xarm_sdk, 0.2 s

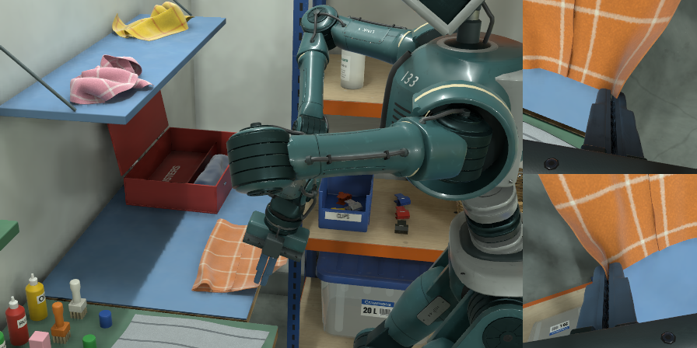R 368 -125 42, 27 0 -96, 96 1 27, 2. L 364 129 43, 28 0 -96, -96 0 -28, 2. Base. Camera 150 1269 799, 17 -89 -42, -98 -19 0
right.set_servo_cartesian([367.8, -125.3, 41.6, 164.2, 0.1, 90.8])
right.set_gripper_position(15)
left.set_servo_cartesian([363.8, 129.5, 43.1, -163.5, 0.0, -90.2])
left.set_gripper_position(13)
base.move(0.0, 0.0, 0.0)

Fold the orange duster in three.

right.set_servo_cartesian([346.3, -125.7, 35.0, 160.9, 0.3, 90.8])
right.set_gripper_position(0)
left.set_servo_cartesian([342.4, 129.3, 35.9, -160.2, -0.1, -90.1])
left.set_gripper_position(0)
